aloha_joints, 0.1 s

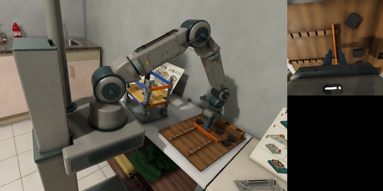R joints 13 52 -3 92 3 36 -109, 601 -143 65, 0 -1 -100, 100 4 0, 20. Torso joints 598. Base. Camera -148 -513 604, 52 71 -47, 83 -54 11
[0.219, 0.915, -0.052, 1.604, 0.057, 0.622, -1.903, 0.18, 0.598, 0.000, 0.000, 0.000]

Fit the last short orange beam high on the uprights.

[0.217, 0.927, -0.051, 1.601, 0.056, 0.613, -1.901, 0.18, 0.598, 0.000, 0.000, 0.000]
